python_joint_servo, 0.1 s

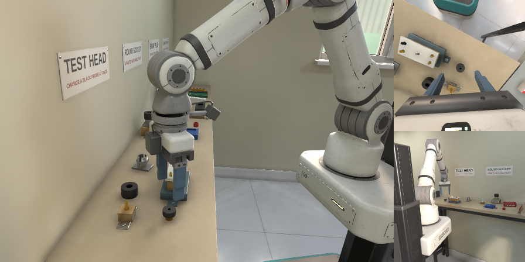R joints -14 33 92 0 55 -3, 616 142 86, -1 0 -100, -30 95 0, 73. Torso joints 409. Base. Camera 668 615 378, -20 -92 -35, -98 19 5
arm.servo_j([-0.249, 0.583, 1.605, 0.002, 0.963, -0.056])
arm.gripper.move(0.073)
torso.move(0.409)
base.move(0.000, 0.000, 0.000)

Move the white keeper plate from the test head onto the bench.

arm.servo_j([-0.218, 0.545, 1.629, 0.004, 0.977, 0.070])
arm.gripper.move(0.106)
